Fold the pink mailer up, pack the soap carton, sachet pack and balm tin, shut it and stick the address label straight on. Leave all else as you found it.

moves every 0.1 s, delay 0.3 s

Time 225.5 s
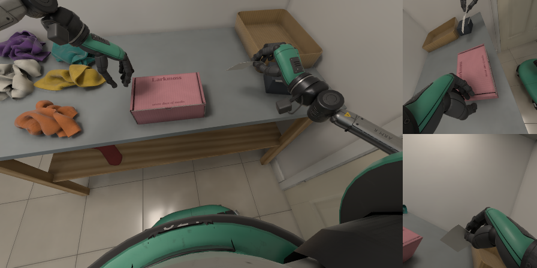C560 R538578354450558564484421559000t515543624i521554625m504553625r488548621l472550609e621561247 L441590345490598482415482450015t515468624i521438626m504438626r488437622l473435609e393537266

R452502503493481505500
R451501503493481505500
R451501503493480505500
R451502503492480505500e472511538
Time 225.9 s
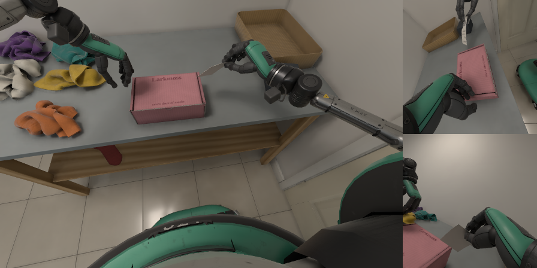C560 R517579354431560541472426561000t515543624i521554625m504553625r488548621l472550609e617563262 L441590345490598482415482450015t515468624i521438626m504438626r488437622l473435609e393537266

R450503503492481504500e466514536
R449503503493481504500e461515534
R449502502493481505500e455514533
R452503502493482504500e454512529
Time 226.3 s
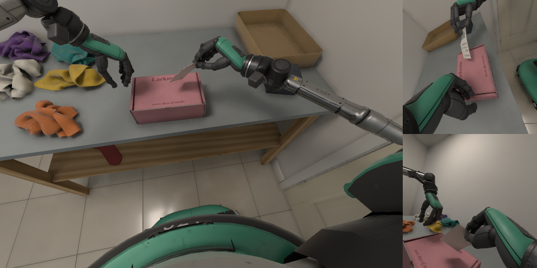C560 R495580354419558512459431559000t515543624i521554625m504553625r488548621l472550609e605567278 L441590345490598482415482450015t515468624i521438626m504438626r488437622l473435609e393537266

R470501502496489502500e470506518
R490500500
R500499500t501510496i499492497
hold
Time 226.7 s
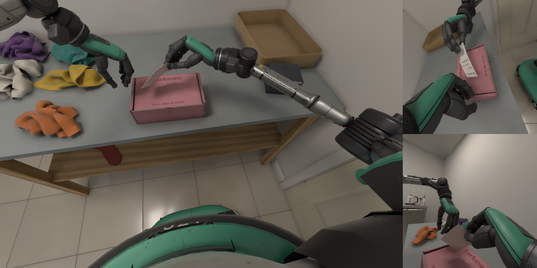C560 R477581354416553486449433554000t515543624i521554625m504553625r488548621l472550609e588572290 L441590345490598482415482450015t515468624i521438626m504438626r488437622l473435609e393537266

R500500500501500501500
R501502499506496502500
R502504499513492503500
R504505500516491503500
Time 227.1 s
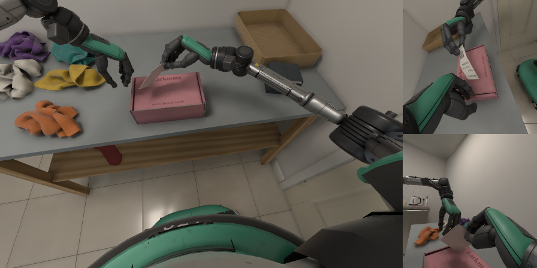C560 R476581355416553487449433554000t515542624i521553625m504553625r488548621l472550609e588572290 L441590345490598482415482450015t515468624i521438626m504438626r488437622l473435609e393537266

R504504499516491503500
R503504499516491503500
R502505499515490504500
R503504499515490504500
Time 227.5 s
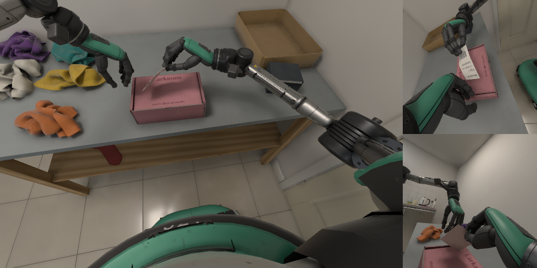C560 R478582354415552488447421532000t515542624i521553625m504553625r488548621l472550609e582576289 L441590345490598482415482450015t515468624i521438626m504438626r488437622l473435609e393537266

R503503500516491503500
R503504500516491503500
R503504499515491503500
R502502499509494502500
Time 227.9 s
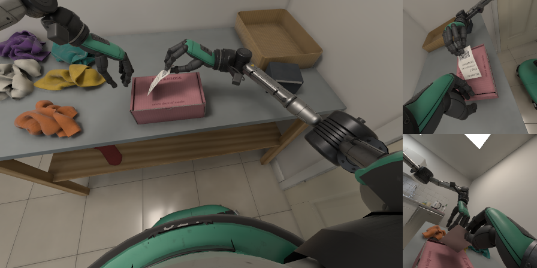C560 R479584354414550488449414504000t515542624i521553625m504553625r488548621l472550609e576577292 L441590345490598482415482450015t515468624i521438626m504438626r488437622l473435609e393537266

hold
hold
hold
R496506500
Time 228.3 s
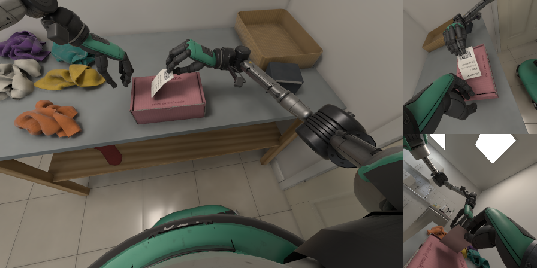C560 R480585354414549487452413488000t515542624i521553625m504553625r488548621l472550609e572576294 L441590345490598482415482450015t515468624i521438626m504438626r488437622l473435609e393537266

R494513500499501499500 L503501500
R499516500 L518507503
R506516501499501500500 L535514505500499500500
R509516502 L543517506
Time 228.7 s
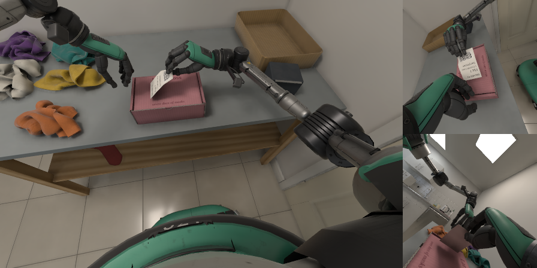C560 R478588354414550487452413489000t515542624i521553625m504553625r488548621l472550609e570577294 L441590345490598482415482450015t515468624i521438626m504438626r488437622l473435609e393537266

R509515501 L542517506e520505517
R505509500 L530516504e515504512
R501503500 L516515502e509505506
L506515500
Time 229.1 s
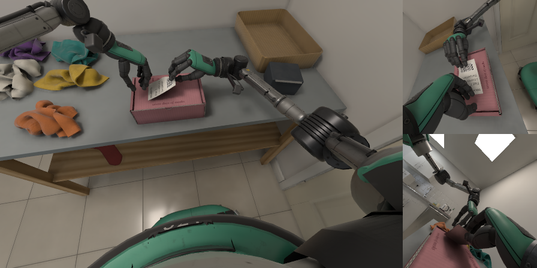C560 R481595354414549488452413490000t515542624i521553625m504553625r488548621l472550609e569578293 L457597347490598482415482450015t515468624i521438626m504438626r488437622l473436609e400540273

L502512500
L502508500
L500506499i500499500
L499505499499500500500m500496501r500499500
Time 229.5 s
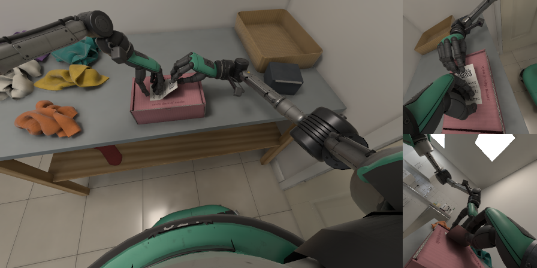C560 R482596355414549488452413490000t515542624i521553625m504553625r488548621l472550609e569578294 L462603348490598483415483449013t515468624i521439625m504440625r488437622l473436609e404542275

Li500497501
L499505498m500494502
Li500496501
Rt502508497i500495498m500497498 Lm500494503
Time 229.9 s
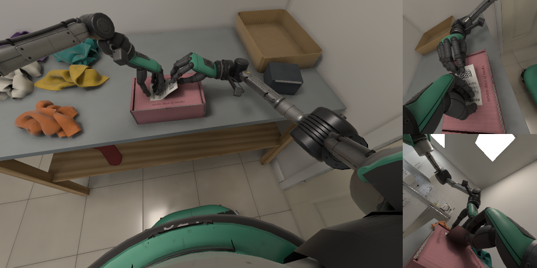C560 R482596355414549488452413490000t515542624i521553625m504553625r488548621l472550609e569578294 L462603348491598483416483449013t515468624i521440625m504441624r488438621l473436609e404542275

Rt501503499i500498499m500499499 Li500495501r499498501
R500499500t500499500i500501500m500501500r500501500l500501500 Lm499493503
Rt500499500i500501500m500501500r500502500l500502500
Rt500498500i500502500m500502500r500503500l500503500 Li500495501m500492503
Rt500498500i500503500m500503500r500503500l500503500 Li500495502
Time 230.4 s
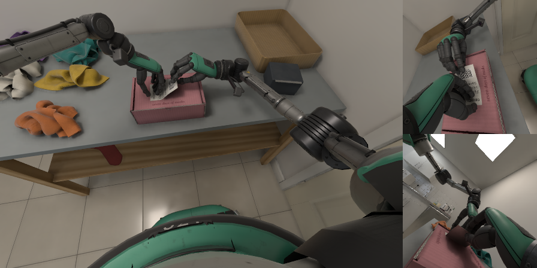C560 R482596355414549488452413490000t515541624i521554625m504554625r488548621l473550609e569578294 L462603348491598483416483449013t515468624i521440625m504440624r487438621l473436609e403542275

Rt501494500i500506500m500506500r500507500l500506500 Lm500492504r500498501
Rt501493500r500509500l500510500 Li500495502
Rt501492500r500509501l500508500 Lm500492504
Rt501494500l500506500
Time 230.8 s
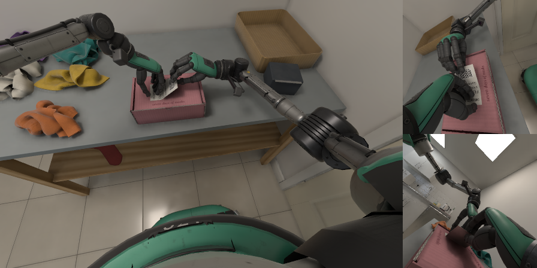C560 R482596355414549488452413490004t514538624i521557625m504557625r488552621l473554609e569578294 L462603348491598483416483449014t515468624i521439625m504439624r487438622l473436609e403542275

Li501494501r501499500
R500500501 Lm499491504
Rt502499500
R500499501t502500501
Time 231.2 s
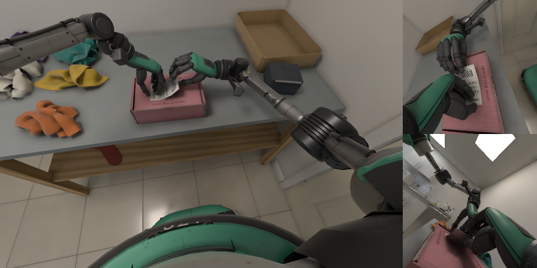C560 R482596355414549488452413490015t514530624i521560625m504560625r488561621l473563609e569578294 L462603348491598483416483449014t515468624i521439626m504439625r487437622l473436609e403542275

R501499501t502501501 Lm499490504r500501500
R505500501t501502501
R510501502t501503500
R514501503
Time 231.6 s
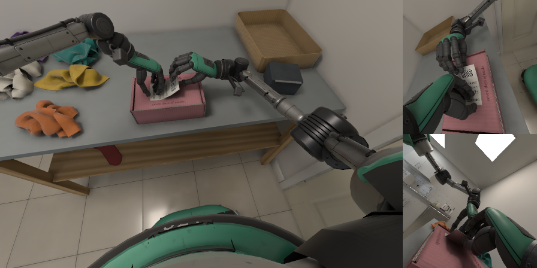C560 R482595355414549488452413490016t515530625i521560625m504560625r488561622l473564609e569578294 L462603348491598483416483449015t515468624i521438626m504439625r488437622l473436609e403542275

R516500503t502505499 Lm500490504
R519501504 Li500499500m500491504
R521501505500500499500t500504499 Li500501500
R523502505499500498500t500504499 Li500501500
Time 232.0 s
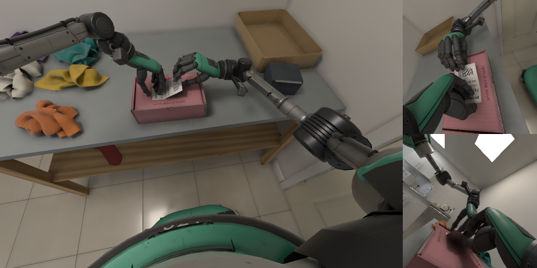C560 R486596355414549488452413490015t516530625i521560625m504560625r488561622l473564609e571577293 L463602348491598483415484449017t515468624i521435626m504437625r488438622l473436609e403542275

R524503505499500497500t499503499 Li500501500m500493503
R523505504499500497500 Li500502499
R520507504498500498500t499500499 Li500502499m500493503
R512511503t499499500
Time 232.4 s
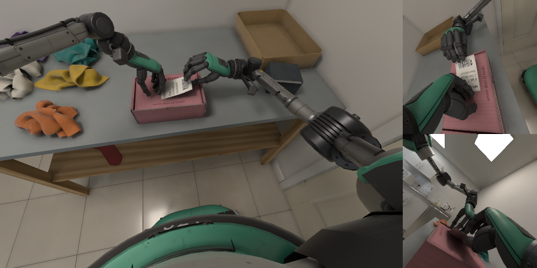C560 R496597357415551487449414490011t516535624i521560625m504560625r488561622l473564609e575576293 L462602349491598483415484449017t515468624i521436626m504437626r488438622l473436609e403542275

R504513502500500499500 Li500501500
R499510500t499498500 Lm499494503
R499504500t499498501
Rt499495501
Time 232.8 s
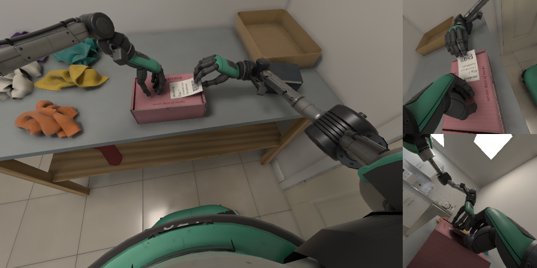C560 R502601358416553487448415492010t515535624i521560625m504560625r488561622l473564609e576575294 L463602349491598483415484449016t515468624i521438625m504437625r488438622l473436609e403542275

Rt500494502
Rt500493502
Ri500499500m500497500r499497500l500497500 Lm500495503
Rt500495501i500497500m500495500r499495500l500495500
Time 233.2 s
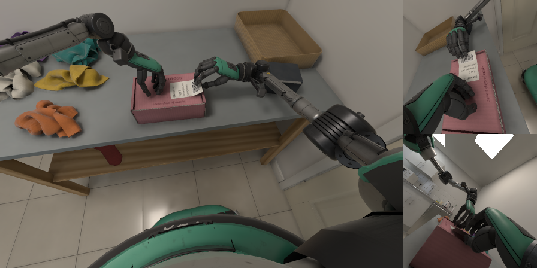C560 R502602358416553487448415491008t515538623i521560625m504560625r488561622l473564609e575575294 L463602349491598483415484449016t515468624i521438625m504437625r488438622l473436609e403542275

Rm500495500r500495500l500495500
Ri500496500m500495500r500495500l500495500
Ri500496500m500495500r500495500l500495500
Ri500496500m500495500r500495500l500495500 Lm500496503
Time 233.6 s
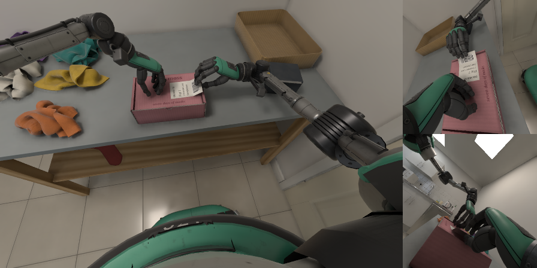C560 R502602358416553487448415491005t515537623i521558625m504556625r487557622l473559609e575575294 L463602349491598483415484449016t515468624i521438625m504437625r488438622l473436609e403542275

Ri500496501
Ri500496501m500499500
Rt500499501i500499499m500499499r500497500l500496500
Rt501503499i500498497m500498498
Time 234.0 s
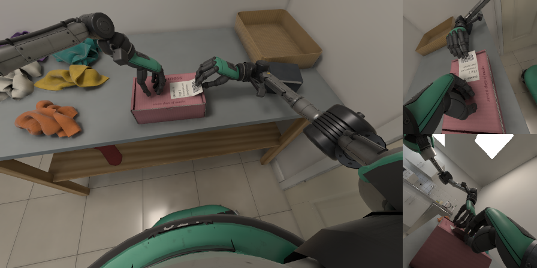C560 R502602358416553487448415491001t515537623i521554626m504552626r487551622l473554609e575575294 L463602349491598483415484449015t515468624i521438625m504437626r488438622l473436609e403542275

Rt501506498i500498497m501497498
Ri500498499r501498499
Rt501506499m501496499r501498499l500499500
hold
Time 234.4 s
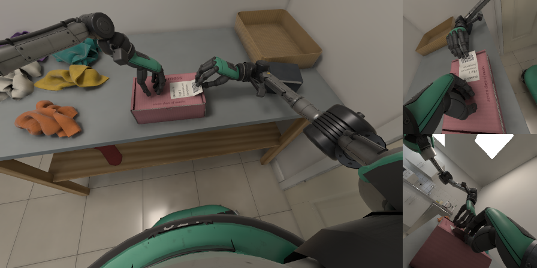C560 R502602358416553487448415491000t515538623i521552624m504552625r487549622l473550609e575575294 L463602349491598483415484449015t515468624i521438625m504438626r488438622l473436609e403542275

Lm500496502
R498499500i499498499m500495498
R496490500t500506498
R493480500 L495504498
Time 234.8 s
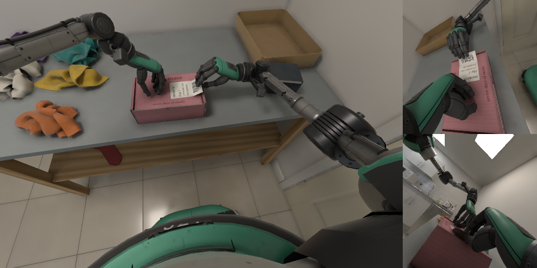C560 R502602358416553487448415491000t515539623i521551625m505551626r488549622l473549609e575575294 L463602349491598483415484449015t515468624i521438625m504438626r488438622l473436609e403542275

R489472499 L484492496
R483470499 L470480495
R474474497 L461474495m500502500
R466480495 L460478494m500504498
